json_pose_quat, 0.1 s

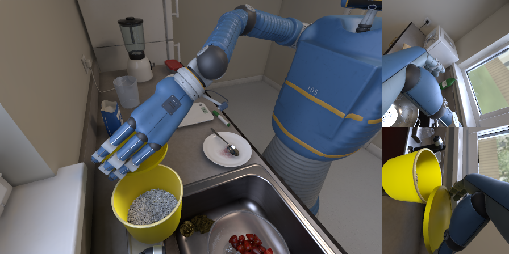R 963 124 193, 59 -43 -69, 61 79 2, 154, tips 25 -28 190, 37 182 190, 7 178 193, -22 175 190. L 665 691 370, 98 10 -18, 13 -98 15, 154, tips 26 17 196, 37 -167 198, 7 -168 200, -22 -169 194. Camera 936 543 574, -26 -73 -63, -94 34 0
{"right": {"position": [0.963, 0.124, 0.193], "rotation": [0.378, 0.298, 0.868, -0.119], "gripper": 0.154, "thumb": [0.025, -0.028, 0.190], "index": [0.037, 0.182, 0.190], "middle": [0.007, 0.178, 0.193], "ring": [-0.022, 0.175, 0.190]}, "left": {"position": [0.665, 0.691, 0.370], "rotation": [0.017, 0.762, 0.099, 0.640], "gripper": 0.154, "thumb": [0.026, 0.017, 0.196], "index": [0.037, -0.167, 0.198], "middle": [0.007, -0.168, 0.200], "ring": [-0.022, -0.169, 0.194]}}

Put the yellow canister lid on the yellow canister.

{"right": {"position": [0.958, 0.183, 0.187], "rotation": [0.388, 0.238, 0.886, -0.088], "thumb": [0.025, -0.025, 0.190], "index": [0.037, 0.176, 0.192], "ring": [-0.022, 0.176, 0.190]}, "left": {"index": [0.037, -0.167, 0.199]}}
